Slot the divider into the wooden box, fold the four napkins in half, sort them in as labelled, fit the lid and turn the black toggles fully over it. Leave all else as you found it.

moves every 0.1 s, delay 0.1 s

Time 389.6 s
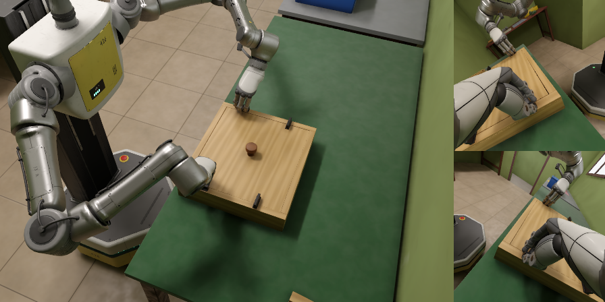C551 R482745414490599507537497593003t517541634i526559635m507560635r488560632e400711355 L516745500487599502538503592003t517461634i525442636m507441635r488442632e499688600

Rt506543475i494474487r500491496 Lt506455475r501508497
Rt506542475r501491496 Lt506456475m500513493r501508496
Rt506542475 Lt506456475
Rt506542475 Lt506456475
Rt506542475 Lt506456475
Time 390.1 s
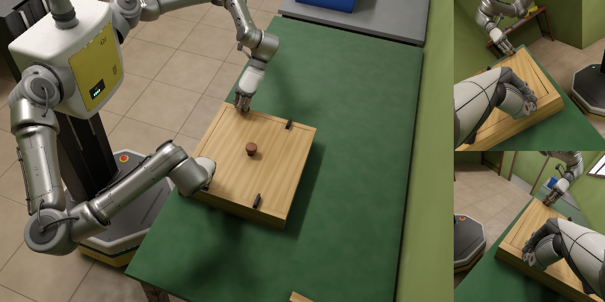C551 R482745414490599507537497593002t517541634i525559636m506560635r489559632e400711355 L516745500487599502538503592001t517460634i526443636m507441635r489442632e499688600

Rt505542475 Lt506456475
R499499500500502500500t505542475 L500499501500498500500t506456475
R499499500500503500500t505542475 L499499500500496500500t506456475
R499499501500506500500t505542475 L499499499500494499500t506456475
R500499502500508500500t505542475 L499499499500492499500t506456474
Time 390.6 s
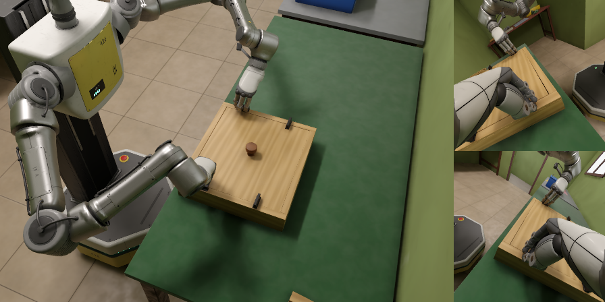C551 R482745414490599508540497592002t517541634i525559636m506560635r489560632e400711355 L516745500487599501535503594001t517460634i526443636m508441635r489441632e498688600

R500499503500511500500t505542475i495475487 L499499498500489500500t506456474i493525487
R501499504500514500500t505543475 L498499496500486500500t506455474
R501499504500515500500t506544475i495478488m499488494 L498499496500485500500t506455474i494523487
R500499503500515500500t505543475i495476487 L498499496500484500500t506455474i493524487e496495507
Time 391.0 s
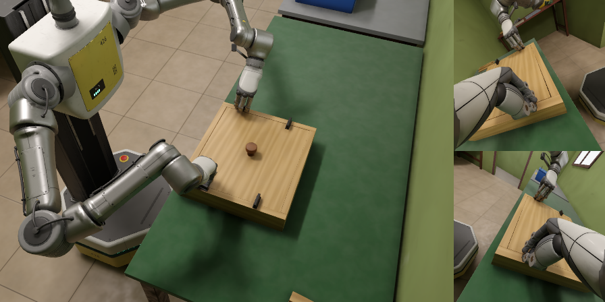C551 R483745415492599509555497584002t517541634i525558636m506559635r489559632e397712354 L516745499487599499519503598001t517460634i526443636m508441635r489441632e497687603

R501499502500515500500t505543475 L499499497500484500500t506456475i493526486e496495507
R501499502499515500500t505543475 L499499498500485499500t506456475
R500499502499513500500t505542476i495475487 L499500499500488499500t506456475r500507497
R500499501500510499500t505542476 L499499499500490500500t506456475m498514493
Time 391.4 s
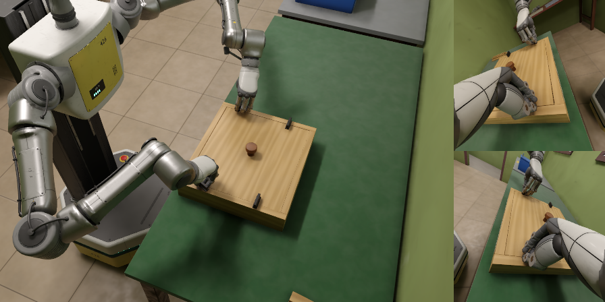C551 R484745416494599511571497570002t517541634i525559636m506560635r489559632e394712353 L516745497488599497498503600001t517459634i526443636m508441635r489442631e495685606

R500499501500507500500t505542476r500491496 L499499499500493500500t506456475
R499499500499504500500t505542476 L499499500500496500500t506456475
Rt505542476 Lt506456475
R499499500500501500500t505542476 Lt506457475
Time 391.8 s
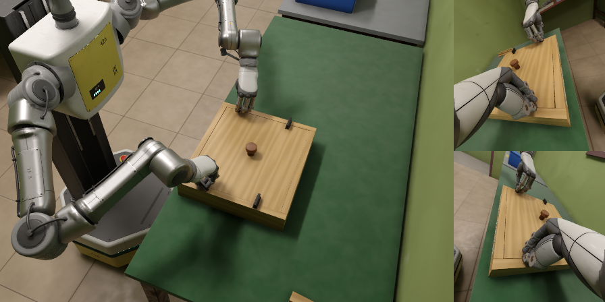C551 R484745417495599511577497564002t517541634i525558636m506560635r489559632e392713353 L516745496488599495489504599001t517459634i526443636m508441635r489442631e494685607

Rt505542476 Lt506457475
Rt505542476 Lt506457475
Rt505542476 Lt506457475
Rt505542476 Lt506457475
Rt505542476 Lt506457475
R499499500499501500500t504542476 L499499500500498500500t506457475
R499499500499503500500t504542476 L499499500501497500500t506457475
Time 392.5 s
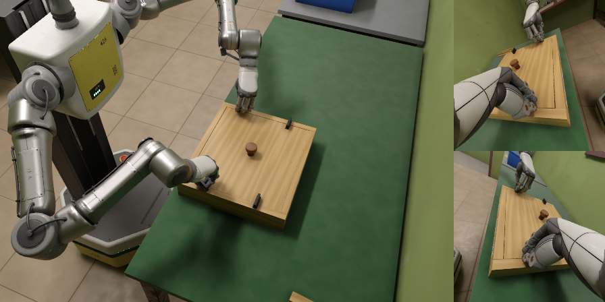C551 R484745417495599511577497563002t517541634i525558636m506559635r489559632e392713353 L516745496488599495489504599001t517459634i526443636m508441635r489442631e494685607

R499499500500505500500t504542476 L499499500501495500500t506457475
R500499501500507500500t504542476r500491495 L499499499500492500500t506457475
R500499501500511500500t504542476 L499499499500489499500t506457475
R501499501500513500500t504542476 L500499498500487500500t506457475
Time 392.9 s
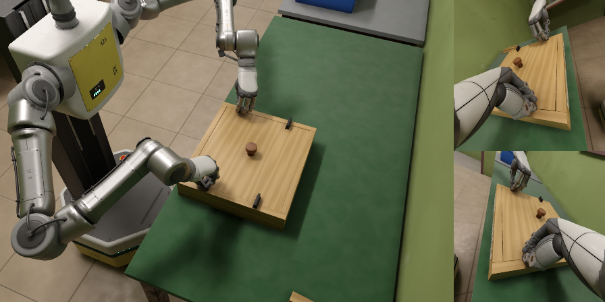C551 R485745417496599512583497556002t517541634i525558636m506559635r488558631e392714353 L516745496489599494480504598001t517459634i526443636m508441635r489442631e494686608

R501499501499514500500t504542476 L500499498500486500500t506457475m498514492
R501499502499514500500t504542476r501492496 L500499498500486500500t506457475
R501499501500514500500t504542476 L500499498501486500500t506457475
R501499501500514500500t504542476 L500499498501485500500t507457475
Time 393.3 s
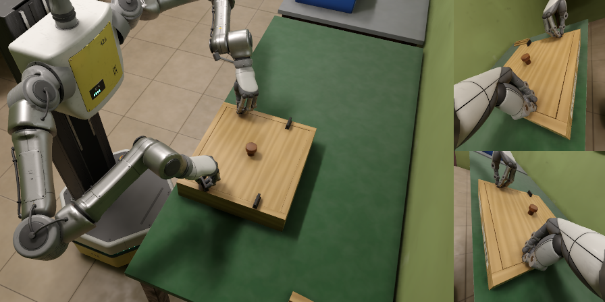C551 R486745418499599512592497539002t517541634i525558636m506559635r489558631e391717354 L517745494490599492461504592001t517459634i526443636m508441635r489442631e493688608

R502499501499515500500t504542476 L500499498500485500500t507457475
R502499501499515500500t504542476 L500499498500485500500t507457475
R502499501500514500500t504542476 L500499498500486500500t507457475e503508494
R502499501500514500500t504542476 L500499498500486500500t507457475
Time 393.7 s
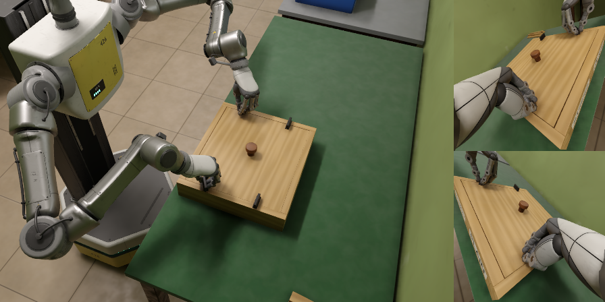C551 R487745418501599512598496518002t517541634i525558636m506559635r489558631e393721356 L517745493492599490442503581001t517459634i526443636m508441635r489442631e493693607

R501499501500514500500t504542476 L500499498500486500500t507457475
R501499501499514501500t504542476 L501499498501486500500t507457475
R502499501499514501500t504542476 L501499498501485500500t507457475
R502499500500514500500t504542476 L500499498500485500500t507457475
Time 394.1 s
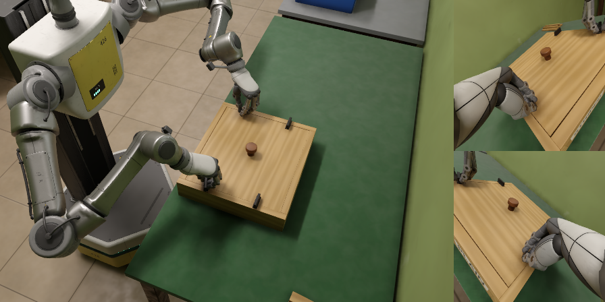C551 R489745418503599512600497497002t517541634i525558636m506559635r489558631e396725359 L519745492494599489426503567001t517459634i526443636m508441635r489442631e495697605

R501499500500514500500t504542476 L500499499500486500500t507457475r500507497
R501499500500514500500t503542476 L500499499500486500500t507457475
R502499500500514500500t503542476 L501499498500486500500t507457476
R501499500500513500500t503542476e513503507 L501499499501487500500t507457476
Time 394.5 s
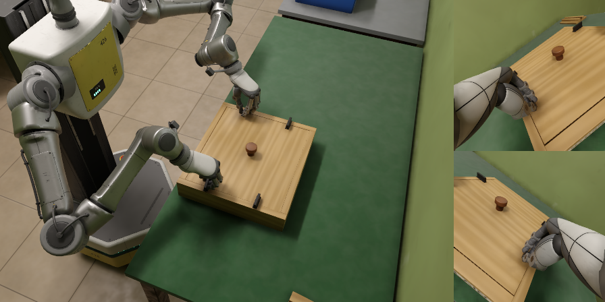C551 R490745418506599511597496476002t517541634i525558636m506559635r489558631e400728362 L520745491497599487414504550001t517459634i526443636m508441635r489442631e496701601

R501499500499511501500t503542476 L500499499501489500500t507457476
R501499500499509501500t503542476 L500499499500491500500t507458476
R500499501500506500500t503542476 L500499500500493501500t507457475r500508496
R500499501500504500500t503543476i495476488 L500499500500495501500t507457475
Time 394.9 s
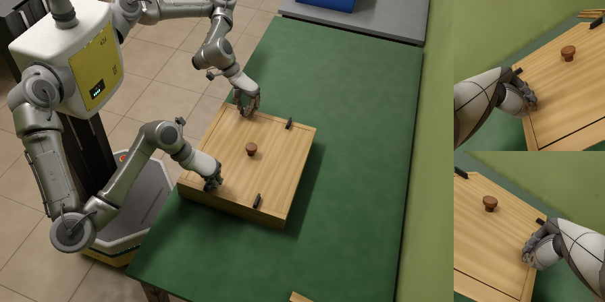C551 R491745418507599509592497461002t517541634i525558635m506559635r489559631e404730365 L520745491499599487407504537001t517459634i526444636m508441635r489441632e498704596

Rt503542476 Lt507457475
Rt503543476i495477488 Lt507457475
Rt503543476 Lt507457475
Rt503543476 Lt507457475
Rt503543476 Lt507457475i493524487
Rt503543476 Lt507457475
Rt502533484i496483492m500491496r500493497 Lt505466484i494519491m498511495r501507497
Rt500512496i499494498m500497499r500498499 Lt501488496i498507497m499504498r500502499
Rt500499500i500501500m500501500r500501500 Lt500501500i500499500m501500500r500499500
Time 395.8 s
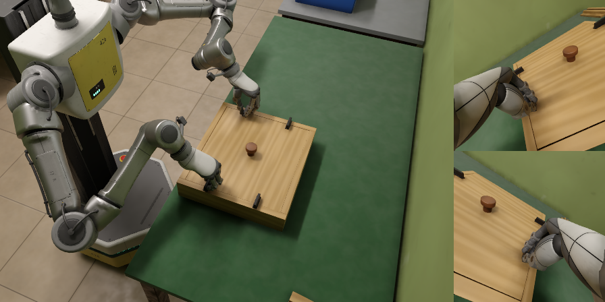C551 R491745418508599509591497459002t517540634i526557635m506559635r489559631e405730365 L520745491499599487406503535001t517460634i527444635m507441635r489441632e498704596

Lm501499500
Ri499501500m500501500r500501500 Li500499500r500499500
Rt500501500i500501500m500501500r500501500 Lt500499500i500499500m500499500r500499500
Rt500499500i500503500m500503500r500503500 Lt500501500i500497500m500497500r500497500
Rt499495499i500508500m500507500r500506500 Lt499505499i500491499m500493500r500494500
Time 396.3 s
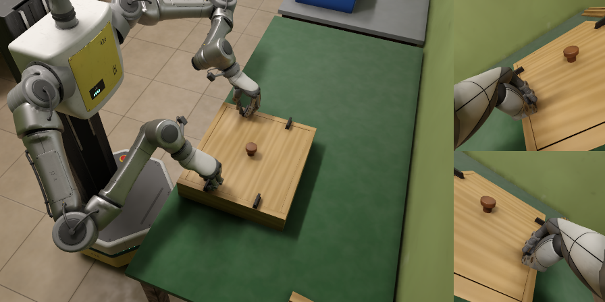C551 R491745418508599509591497459007t516537634i526559636m506561635r489561631e406730365 L521745491498599487406503534006t516463635i527442636m508440635r488439632e499704595

Rt499491499i499510500m500510500r500509500 Lt499508499i499489500m499491500r500491500
Rt498490500i499511500m500511500r500511500 Lt499509500i499488500m499489500r500490500
Rt498491500i500511500m500511500r500511500 Lt499509500i499489500m499489500r500490500
Rt499494500i500509500m500508500r500508500 Lt499507500i499491500m499491500r500491500
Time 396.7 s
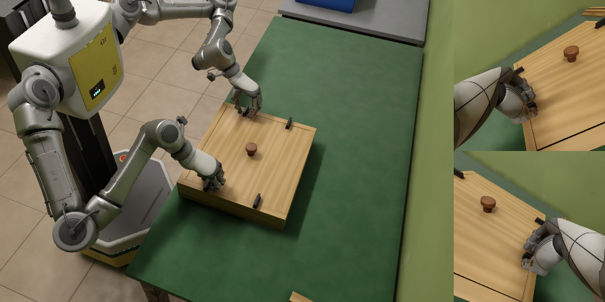C551 R491745418507599509591497459025t515529634i525570636m506571635r489571631e406730365 L521745491498599487406503534024t515470634i526430635m507430635r488430632e499704595

Ri500505500m500504500 Lm499495500
hold
hold
hold
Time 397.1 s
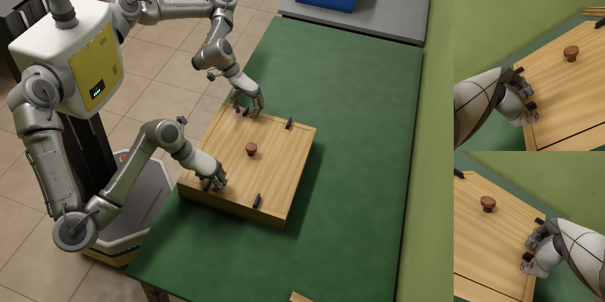C551 R491745418507599509591497459039t514523634i525579636m506579635r489579631e406730365 L521745491498599487406503534040t514477634i525421635m506421635r488421632e499704595

hold
R499497500t499496500i500504500m500503500r500504500 L499497500t499504500i500496500m500497500r500497499
R499494500t499493500i500507500m500507500r500507500 L499494500t499507500i500493500m500493500r500493499
R499488500t498490500i500510500m500510500r500510500 L499488500t498509500i500490500m500491500r500490500
R499483500t498489500i500510500m500511500r500511500 L499483500t498510500i500490500m500490500r500489500e504486497
R499478500t498489500i500510500m500510500r500511500 L499478500t498511500i500490500m500490500r500489500
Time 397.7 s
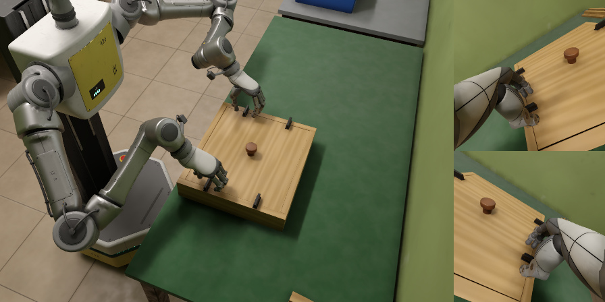C551 R491743418507599509591497459053t513517634i525586636m506586635r489586631e406729365 L521743491498599487406503534053t513484634i525414635m506414635r488414631e499703595

R499475500t498489500i500510500m500510500r500510500 L499475500t498511500i500490500m500489500r500490500
R499477500t498490500i500511500m500510500r500510500 L499476500t498511500i500489500m500489500r500490500
R499480500t498490500i500511500m500511500r500510500 L499481501t498511500i500489500m500489500r500490500
R499486501t498490500i500510500m500511500r500511500 L499486500t498510499i500491500m500489500r500490500
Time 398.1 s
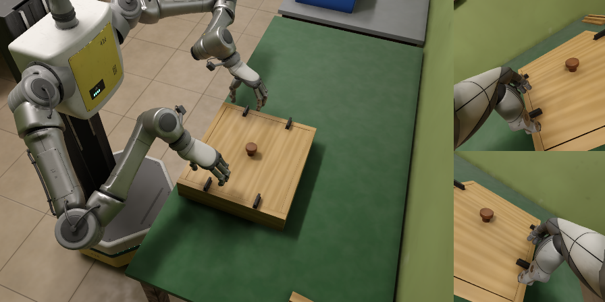C551 R491733418508599509591497459081t511502634i525600636m506599635r489600632e410724364 L521733491499599487406503534081t511498634i525400636m506400635r488400631e501696595

R499491500t499491499i500507500m500510500r500510500 L499491500t499509499i500494500m500491500r500491500
R499496500i500505499 Li500495499r500494500
hold
Lm500499500
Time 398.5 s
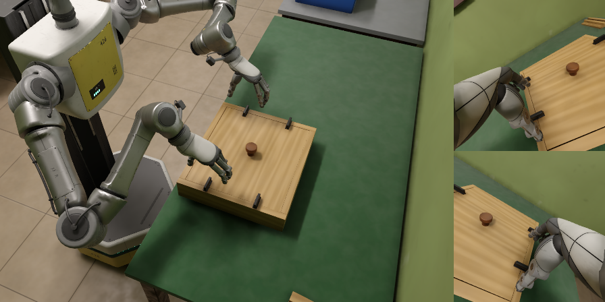C551 R491729418507599509591497459104t509491633i525610636m507612635r489613632e412722364 L521729491498599487406503534104t509510633i525390635m506388635r488388632e501694595

hold
L499499501
R499498498 L500498502
R498496496 L501496505
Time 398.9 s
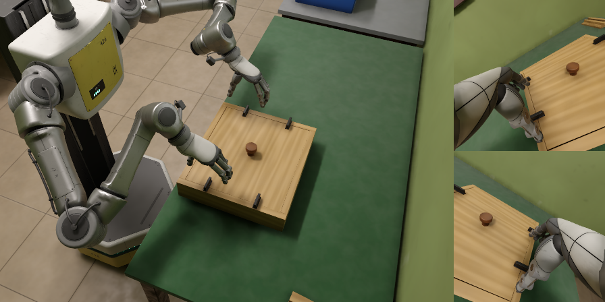C551 R491729418507599509591497459104t509490633i525613635m507613635r489613632e412722364 L521729491498599487406503534104t509510633i525388635m506388635r488387632e501694595

R495493491 L503493509
R493490486 L505490514
R492487481 L507487519
R491485478 L508485522
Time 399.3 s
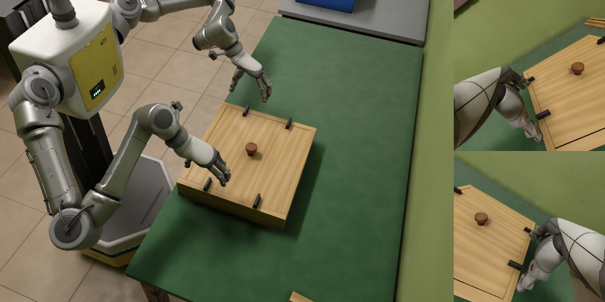C551 R489726413508599509591497459104t509490633i525613635m507613635r489613632e409720362 L523726496498599487406503534104t509510633i525388635m506387635r488387632e499691599

R490485476 L509484524
R490484475 L510484525
R490483474e480485488 L510484525
R490484474e479485488 L510484525
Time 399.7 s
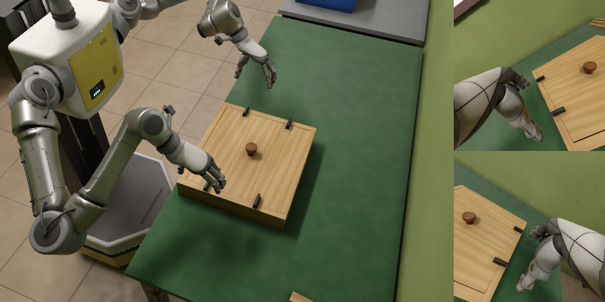C551 R486720402508599509591497459104t509490633i525613635m506613635r489613632e401715357 L527720506498599487406503534104t509510633i525388635m506387635r488387632e493684608

R490484475 L510483525
R491484476 L510484524e485482515
R492486480 L508486520
R493490484 L506489516
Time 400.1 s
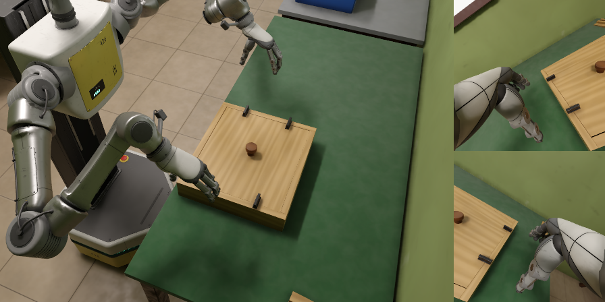C551 R482713391508599509591497459104t509490633i525613635m506613635r489613632e392709352 L532713516498599487406503534104t509510633i525388635m506387635r488387632e486677617

R495493489 L504493511
R497495493 L502495507
hold
hold
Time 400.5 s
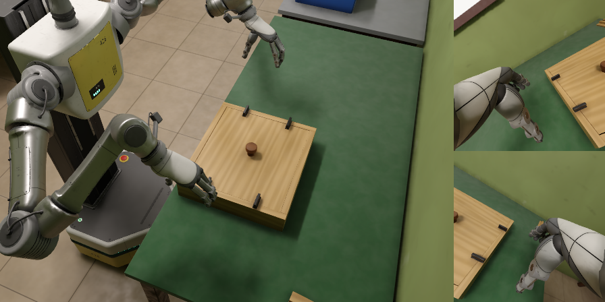C551 R480711387507599509591497459104t509490633i525613635m506613635r489613632e388706351 L534710520498599487406503534104t509510633i525388635m506387635r488387632e482673620

hold
R499499500
hold
hold
